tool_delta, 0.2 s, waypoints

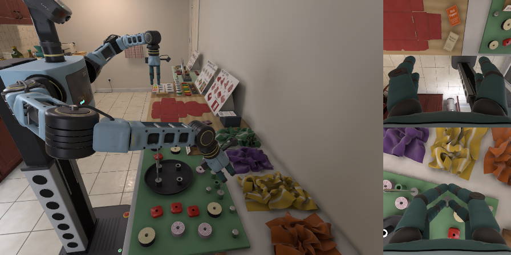R 133 459 493, 47 86 19, 38 -1 -93, 0, tips 19 -5 132, 19 8 132, -19 10 132, -19 -10 132. L -204 274 1073, 0 100 0, 14 0 -99, 112, tips 19 66 131, 19 -66 131, -19 -66 131, -19 66 131. Base. Camera 1444, 1 48 88, 100 -2 0

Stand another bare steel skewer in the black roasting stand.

R500500500t500502497i500495497m500496497r500504497 L500500500500500500500 B500500500
